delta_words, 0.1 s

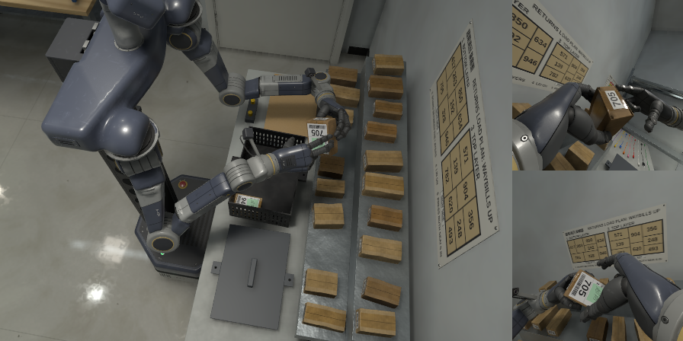R 156 948 609, 50 46 74, 84 -46 -29, 96, tips 15 -11 123, 24 104 125, 7 106 126, -10 40 66, -21 39 59. L 210 996 663, -42 11 -90, -74 53 41, 70, tips 15 -5 124, 24 -90 125, 6 -90 125, -10 -43 56, -22 -41 51. Base. Camera 1312, 0 88 47, 100 0 0

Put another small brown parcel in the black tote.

R right 5 up 4 away 14 tipaway 1 cw 2t500500500i500502499m500500500r500500500l500500500 L left 1 up 11 away 21 tipnear 5 ccw 1 tipleft 7 close 15t500487500i500505500m501507499r500500500l501501501 B500500500
